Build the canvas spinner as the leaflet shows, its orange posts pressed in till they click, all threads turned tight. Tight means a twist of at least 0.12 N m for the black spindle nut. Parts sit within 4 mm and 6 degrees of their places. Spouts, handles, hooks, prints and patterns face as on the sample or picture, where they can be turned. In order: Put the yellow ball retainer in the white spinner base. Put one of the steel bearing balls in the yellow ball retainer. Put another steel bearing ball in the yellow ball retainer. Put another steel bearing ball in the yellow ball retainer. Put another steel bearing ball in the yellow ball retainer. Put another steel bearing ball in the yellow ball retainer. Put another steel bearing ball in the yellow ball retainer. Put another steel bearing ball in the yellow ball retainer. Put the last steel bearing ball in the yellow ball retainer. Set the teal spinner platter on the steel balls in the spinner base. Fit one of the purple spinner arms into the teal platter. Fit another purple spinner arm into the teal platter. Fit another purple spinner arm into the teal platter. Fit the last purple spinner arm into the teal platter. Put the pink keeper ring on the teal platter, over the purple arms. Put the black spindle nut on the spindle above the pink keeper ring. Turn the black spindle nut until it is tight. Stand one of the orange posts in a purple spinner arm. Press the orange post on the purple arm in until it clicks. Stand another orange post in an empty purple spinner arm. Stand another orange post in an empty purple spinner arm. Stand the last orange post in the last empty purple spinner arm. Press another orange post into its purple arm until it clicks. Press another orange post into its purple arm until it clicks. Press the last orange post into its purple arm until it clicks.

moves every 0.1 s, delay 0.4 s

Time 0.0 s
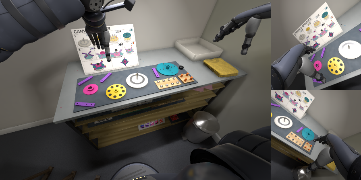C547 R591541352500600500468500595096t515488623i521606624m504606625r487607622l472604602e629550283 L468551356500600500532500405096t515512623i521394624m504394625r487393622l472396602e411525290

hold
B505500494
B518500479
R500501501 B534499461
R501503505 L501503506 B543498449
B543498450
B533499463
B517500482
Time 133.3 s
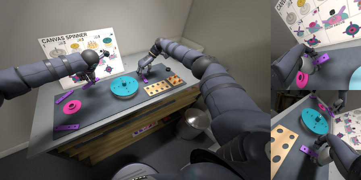C547 R514612394500600500407500463031t515524624i524570625m506570626r490540566l479540559e568558336 L438602365500600500577500436017t515470624i524437625m506437625r491459558l479459552e402546290

L537500492500516499500r500498499l500500499e511498506
L527504494500511499500
L515507496500506500500
L506506498500503500500
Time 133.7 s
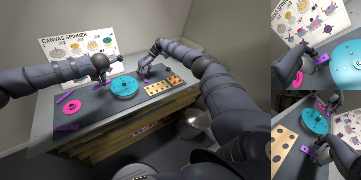C547 R515612394500600500407500463031t515524624i524570625m506570626r490540566l479540559e568558336 L454602361499600500561500421017t515470624i524437625m506437625r490459556l478459552e405547292

hold
hold
hold
L500500500
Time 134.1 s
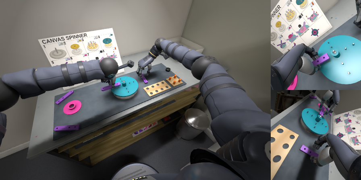C547 R515613394500600500407500463031t515524624i524570625m506570626r490540566l479540559e568558336 L466605359499600500546500411017t515470624i524437625m506437625r490457556l478459551e409548294

L501502501
L501503501500499500500
L501504501
L500505500
L500505500
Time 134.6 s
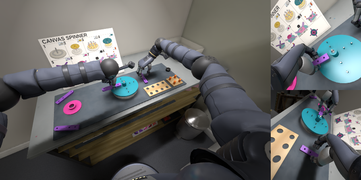C547 R514613394500600500407500463031t515524624i524570625m506570626r490540566l479540559e568558336 L466605359500600500545500411017t515470624i524437625m506437625r490457556l478459551e409549294

L500505500
hold
hold
hold
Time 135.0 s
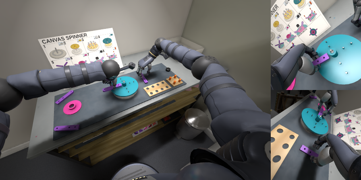C547 R514613394500600500407500463031t515524624i524570625m506570626r490540566l479540559e568558336 L467607359500600500546500411017t515470624i524437625m506437625r490457556l478459551e409550294

Lt501489497i499505498m500505498
Lt501495499i499502499m500502499
Lt500501500i500499500m500499500
Lt500502500i500498500m500498500
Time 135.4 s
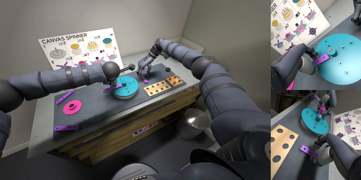C547 R515613394500600500407500463031t515524624i524570625m506570626r490540566l479540559e568558336 L467608359500600500546500411017t515470624i524437625m506437625r490457556l478459551e410550294

Lt500503500i500497500m500497500
Lt500504500i500496500m500496500
Lt500503500r500500501l500500501
Lr500502504l500501503
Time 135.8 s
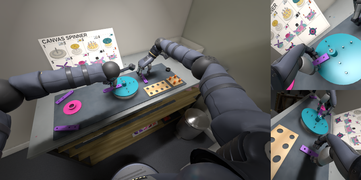C547 R515613394500600500407500463031t515524624i524570625m506570626r490540566l479540559e568558336 L467608359500600500546500411019t515470624i524436625m507436625r490457556l478459551e410550294

Lt500501500r500501504l501503504
L499494499r500502507l501502505
L499487499t500502500i500499500m500499500l501501503
L490482499500496500500r500500504
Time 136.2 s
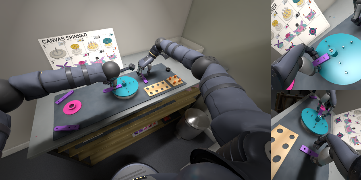C547 R515613394500600500407500463031t515524624i524570625m506570626r490540566l479540559e568558336 L467608359500600500546500411027t515474624i524432625m507432625r490457556l478459551e410550294

L478482497500492500500r500500502l500500502
L465488495500490500500r500500502e479491488
L454495493500489500500e473495484
L449499493500489500500r500500502l501500502e469498480
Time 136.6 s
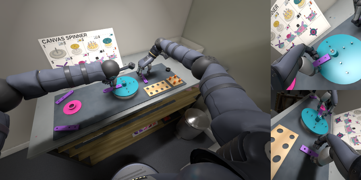C547 R515613394500600500407500463031t515524624i524570625m506570626r490540566l479540559e568558336 L466604359500600500546500411029t515476624i524431625m507431625r490460563l479461556e408548293

L449500493500489500500e472498480
L449501493499489500500e473500479
L449500493499489500500e475500479
L449500493500489500500e476500478
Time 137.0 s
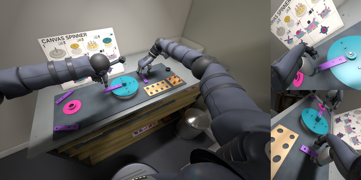C547 R514613394500600500407500463031t515524624i524570625m506570626r490540566l479540559e568558336 L449600357500600501560500420031t515476624i524431625m507430625r490459565l478461558e398545287

L449500492500489500500e478501478
L449500493500489501500e480500478
L449500493500489501500
L450502493500490500500
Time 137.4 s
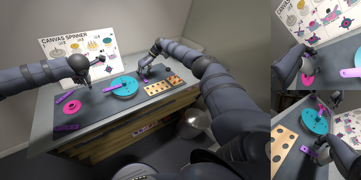C547 R515612394500600500407500463031t515524624i524570625m506570626r490540566l479540559e568558336 L427600354500600500572500431031t515476624i524431625m507430625r490459566l479461559e386545277

L452506493500490500500
L461515495500492500500
L474526496500494500500e494509492
L487528498
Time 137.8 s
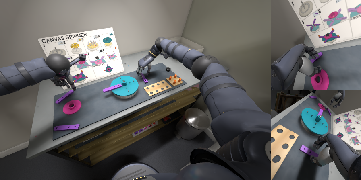C547 R515612394500600500407500463031t515524624i524570625m506570626r490540566l479540559e568558336 L408599351500600500581500442031t515476624i524431625m507430625r490459566l479461559e380545271

L496521500500499501500
L500512500
hold
hold
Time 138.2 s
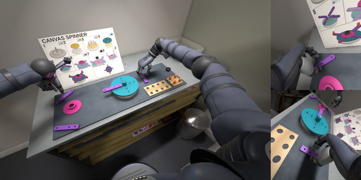C547 R515612394500600500407500463031t515524624i524570625m506570626r490540566l479540559e568558336 L391607349501600500588499452031t515476624i524431625m507430625r490459566l479461559e376549265

hold
hold
L500508500
L500516500
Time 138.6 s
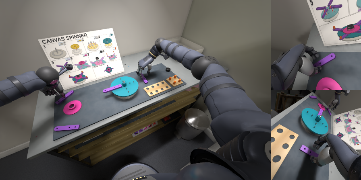C547 R515613394500600500407500463031t515524624i524570625m506570626r490540566l479540559e568558336 L390613348500600500588500453031t515476624i524431625m507430625r490459566l479461559e376552265

L499517500
L499514500
L500508500
hold
hold
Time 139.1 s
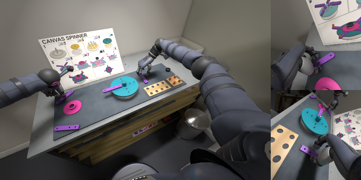C547 R514613394500600500407500463031t515524624i524570625m506570626r490540566l479540559e568558336 L390616349500600500588500453031t515476624i524431625m507430625r490459566l479461559e376554265

Lt501495500i500504500m500505500
hold
Li500504500m500505500
Lt500496500i500504500m500505500
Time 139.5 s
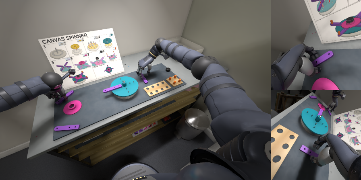C547 R515613394500600500407500463031t515524624i524570625m506570626r490540566l479540559e568558336 L389620349500600500588500453031t514476624i524431625m507430625r490459566l479461559e376556265

Lt500496500i500504500m500505500
Li500504500m500505500
Lt500500499m500500499
Lt500494498i499502499m499503498r500500499
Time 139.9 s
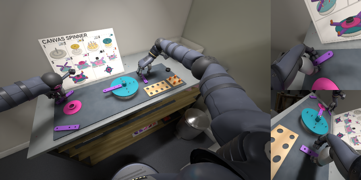C547 R515613394500600500407500463031t515524624i524570625m506570626r490540566l479540559e568558336 L390620349500600500588500453022t515472624i524435625m507436625r490459566l479461559e376556265

Lt501488497i499504499m499505498r500500497l500500498
Lt501483496i499505498m499507497
L500495500500501500500t501485496r500500497l501500497
L500487500500502500500i499507498m500508497r500500497l501499497
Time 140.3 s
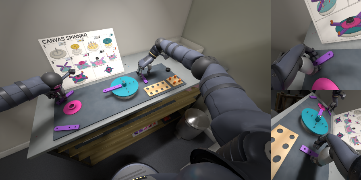C547 R515613394500600500407500463031t515524624i524570625m506570626r490540566l479540559e568558336 L389620349500600500588500453020t515473624i524438625m507438625r490459566l479461559e376556265

L500477500500506500500r500500497e495486494
L500469500500513500500r500500497l500500498
L501464500500518500500r500500497l500500498
L502463500500519500500
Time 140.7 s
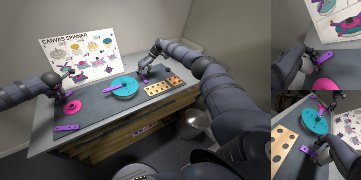C547 R515613394500600500407500463031t515524624i524570625m506570626r490540566l479540559e568558336 L389618349500600500588500452017t515470624i524437625m506438625r490459563l479461556e376555265

L506468500500519500500r500499497l500499498
L512473501500520500500
L519480500500520500500
L525487500500519499500r499499498l500499499e499493497
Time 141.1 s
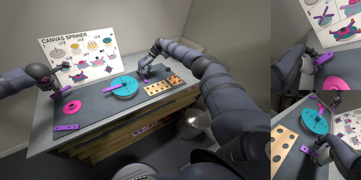C547 R515612394500600500407500463031t515524624i524570625m506570626r490540566l479540559e568558336 L390605349500600500576500435017t515471624i524438625m506438625r490460560l479460554e373549261

L530493500500519499500e501495501
L535497501500519500500e502499504
L538500501500519500500e503500506
L538501501500519500500e505500509
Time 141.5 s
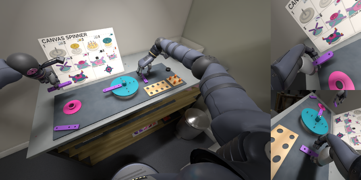C547 R515613394500600500407500463031t515524624i524570625m506570626r490540566l479540559e568558336 L398594349500600500551500414017t515471624i524438625m506438625r490458557l479459552e371544256

L538500501500519500500e505500509
L537500501500519499500e505500509
L538500500500519499500
L538500500500519500500
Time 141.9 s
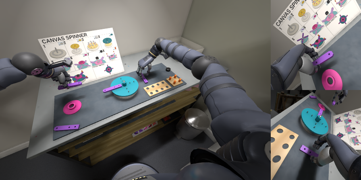C547 R515613394500600500407500463031t515524624i524570625m506570626r490540566l479540559e568558336 L413593349499600500524500403017t515471624i524438625m506438625r490458556l478459551e373544259

L538500501500519500500
L537499502500519499500
L537499501500519499500
L538500500500519500500e512500516
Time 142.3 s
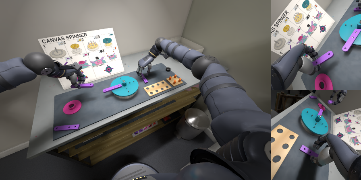C547 R515612394500600500407500463031t515524624i524570625m506570626r490540566l479540559e568558336 L428593349500600500499500400017t515471624i524438625m506438625r490458556l478459551e375544262

L538500501500519500500e514498517
L538500501500519500500
L538500501500519500500
L537500501500519499500
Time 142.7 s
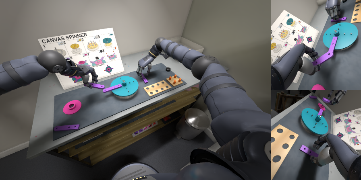C547 R515613394500600500407500463031t515524624i524570625m506570626r490540566l479540559e568558336 L444593350500600500470500404017t515471624i524438625m506438625r490458556l478459551e379545269

L537500500500520499500
L538499500501520500500
L538500501501519500500
L538501501500519500500e524504518
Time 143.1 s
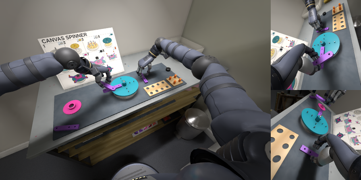C547 R515612394500600500407500463031t515524624i524570625m506570626r490540566l479540559e568558336 L463593351500600500441499419017t515471624i524438625m506438625r490458556l478459551e388546279

L535508501500518500500e525506517
L532518501500516499500
L523525500500512499500
L511522500500506500500
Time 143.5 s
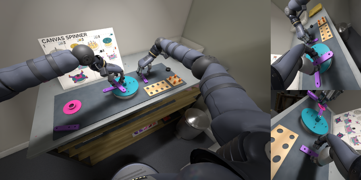C547 R515612394500600500407500463031t515524624i524570625m506570626r490540566l479540559e568558336 L477593351500600500422500437017t515471624i524438625m506438625r490458556l478459551e395548285

L503516499
L500507499
hold
hold
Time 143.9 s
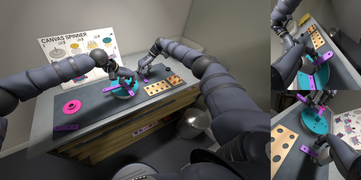C547 R514612394500600500407500463031t515524624i524570625m506570626r490540566l479540559e568558336 L489601351500600500411500455017t515471624i524438625m506438625r490458556l478459551e405553291

hold
L500501501500501500500
L500502501500502500500
L501503501500502500500
L501503501500502500500
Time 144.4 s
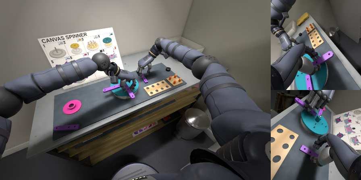C547 R515612394500600500407500463031t515524624i524570625m506570626r490540566l479540559e568558336 L490604351500600500411500455017t515471624i524438625m506438625r490458556l478459551e406555292

L500504501
L500504500
L500504500
L500504500
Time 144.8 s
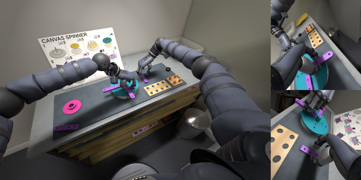C547 R515612394500600500407500463031t515524624i524570625m506570626r490540566l479540559e568558336 L490605352500600500410500457017t515471624i524438625m506438625r490458556l478459551e407556292

L500503500
hold
hold
R499505499
